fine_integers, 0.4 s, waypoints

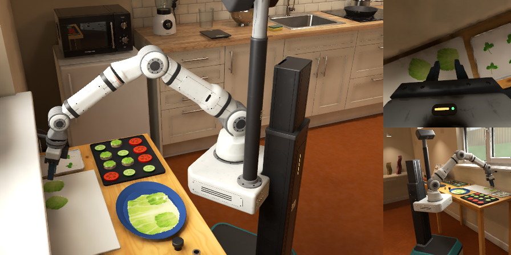R 545 505 70, 21 16 -96, 62 -79 0, 37. Base. Camera -535 1289 870, 47 -76 -45, -85 -52 -1
54529,50468,6967,-28666,-9922,-3898,3658,0,0,0

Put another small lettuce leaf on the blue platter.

55095,50680,2418,-28674,-9924,-3879,3658,-12,0,-2
